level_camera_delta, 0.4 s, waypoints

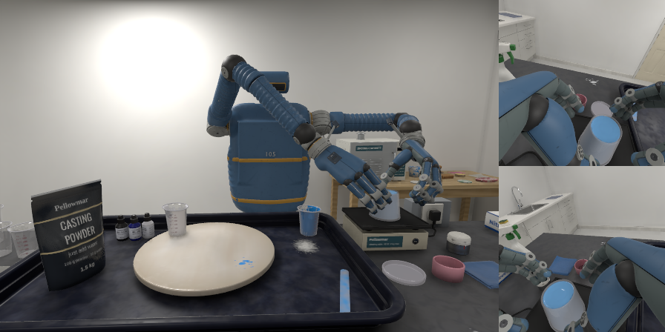R 423 268 913, 62 77 16, 18 5 -98, 109, tips 26 8 198, 37 143 200, 7 143 199, -22 143 194. L 543 262 951, -61 76 -20, -37 -5 93, 109, tips 26 -7 198, 37 -142 200, 7 -143 199, -22 -143 194. Camera 452, 0 18 98, 100 1 0

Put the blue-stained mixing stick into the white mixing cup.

R443434484500499500501t500500500i500500500m500500500r500500500 L551411541500501500501t500500500i500500500m500500500r500500500
